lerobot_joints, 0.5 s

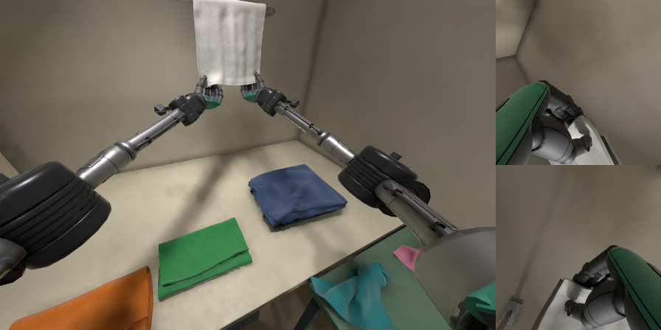R joints 84 29 -58 54 9 -19 -116, 826 -272 1290, 76 -5 65, 65 15 -75, 12, tips 15 31 125, 21 56 126, 4 59 125, -13 59 122, -27 63 109. L joints 91 -6 -69 30 12 -7 -115, 807 -82 1280, 71 -28 65, -52 41 75, 13, tips 15 -31 124, 21 -59 126, 4 -59 125, -13 -57 122, -28 -64 109. Torso joints 287. Base. Head -17 29. Camera 124 -27 1362, 80 -26 -55, -29 -96 2
{"right_j1.pos": 83.7, "right_j2.pos": 29.4, "right_j3.pos": -58.5, "right_j4.pos": 54.5, "right_j5.pos": 8.6, "right_j6.pos": -19.5, "right_j7.pos": -116.2, "right_grip.pos": 12, "right_thumb_x.pos": 15.3, "right_thumb_y.pos": 30.9, "right_thumb_z.pos": 124.7, "right_index_x.pos": 21.2, "right_index_y.pos": 55.7, "right_index_z.pos": 126.2, "right_middle_x.pos": 4.1, "right_middle_y.pos": 59.0, "right_middle_z.pos": 125.5, "right_ring_x.pos": -12.8, "right_ring_y.pos": 58.9, "right_ring_z.pos": 121.8, "right_little_x.pos": -27.5, "right_little_y.pos": 62.8, "right_little_z.pos": 109.4, "left_j1.pos": 91.5, "left_j2.pos": -6.4, "left_j3.pos": -68.9, "left_j4.pos": 29.5, "left_j5.pos": 12.5, "left_j6.pos": -7.1, "left_j7.pos": -114.9, "left_grip.pos": 14, "left_thumb_x.pos": 15.3, "left_thumb_y.pos": -30.6, "left_thumb_z.pos": 124.5, "left_index_x.pos": 20.6, "left_index_y.pos": -58.6, "left_index_z.pos": 125.6, "left_middle_x.pos": 3.8, "left_middle_y.pos": -59.4, "left_middle_z.pos": 125.2, "left_ring_x.pos": -12.9, "left_ring_y.pos": -56.9, "left_ring_z.pos": 122.0, "left_little_x.pos": -27.6, "left_little_y.pos": -63.8, "left_little_z.pos": 109.4, "t1.pos": 286.9, "forward.pos": 0.0, "left.pos": 0.0, "turn_left.pos": 0.0, "pan.pos": -17.1, "tilt.pos": 28.7}

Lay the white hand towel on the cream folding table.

{"right_j1.pos": 83.7, "right_j2.pos": 29.4, "right_j3.pos": -58.5, "right_j4.pos": 54.4, "right_j5.pos": 8.6, "right_j6.pos": -19.5, "right_j7.pos": -116.2, "right_grip.pos": 0, "right_thumb_x.pos": 15.4, "right_thumb_y.pos": 41.7, "right_thumb_z.pos": 124.6, "right_index_x.pos": 21.3, "right_index_y.pos": 46.8, "right_index_z.pos": 125.3, "right_middle_x.pos": 4.1, "right_middle_y.pos": 48.3, "right_middle_z.pos": 125.6, "right_ring_x.pos": -12.8, "right_ring_y.pos": 47.6, "right_ring_z.pos": 122.0, "right_little_x.pos": -27.6, "right_little_y.pos": 51.4, "right_little_z.pos": 109.5, "left_j1.pos": 91.5, "left_j2.pos": -6.4, "left_j3.pos": -69.0, "left_j4.pos": 29.5, "left_j5.pos": 12.5, "left_j6.pos": -7.0, "left_j7.pos": -114.9, "left_grip.pos": 0, "left_thumb_x.pos": 15.4, "left_thumb_y.pos": -40.4, "left_thumb_z.pos": 124.6, "left_index_x.pos": 20.6, "left_index_y.pos": -47.4, "left_index_z.pos": 124.9, "left_middle_x.pos": 3.8, "left_middle_y.pos": -49.7, "left_middle_z.pos": 125.3, "left_ring_x.pos": -12.9, "left_ring_y.pos": -47.7, "left_ring_z.pos": 121.6, "left_little_x.pos": -27.7, "left_little_y.pos": -51.9, "left_little_z.pos": 109.5, "t1.pos": 286.9, "forward.pos": -0.1, "left.pos": 0.0, "turn_left.pos": 0.0, "pan.pos": -17.0, "tilt.pos": 28.8}
